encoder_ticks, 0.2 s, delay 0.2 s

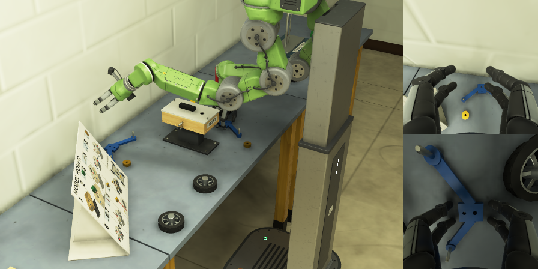R joints -11 -32 53 64 32 -102 133, 377 -139 14, 0 -1 -100, 0 -100 1, 64, tips 18 -40 146, 18 40 146, -18 41 147, -18 -39 146. L joints 15 -22 71 56 26 -65 98, 649 324 259, 76 9 -64, 12 -99 0, 56, tips 18 36 147, 18 -36 147, -18 -36 147, -18 36 147. Torso joints 830. Base. Camera -632 1773 1293, 43 -73 -53, -86 -51 0
1918,1678,2650,2780,2407,883,3566,64,18,-40,146,18,40,146,-18,41,147,-18,-39,146,2222,1800,2851,2689,2341,1303,3163,56,18,36,147,18,-36,147,-18,-36,147,-18,36,147,830,0,0,2048

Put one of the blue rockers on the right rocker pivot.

1920,1680,2643,2778,2405,894,3559,43,18,-30,147,18,28,146,-18,30,147,-18,-30,146,2222,1801,2851,2688,2340,1302,3164,57,18,36,147,18,-36,147,-18,-36,147,-18,36,147,830,0,0,2048
